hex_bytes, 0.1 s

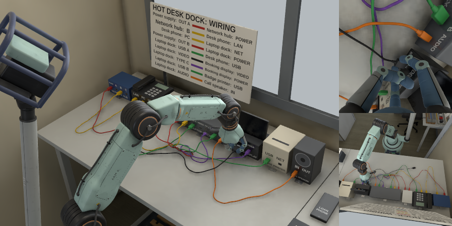R 177 1136 1321, 13 97 20, 66 -24 71, 27, tips 0 28 102, 15 10 149, -16 7 148. Base. Camera 1179, -4 58 81, 100 7 0

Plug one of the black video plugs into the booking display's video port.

7EE7F97FA8048127ADE92800800800800800800800800800800800800
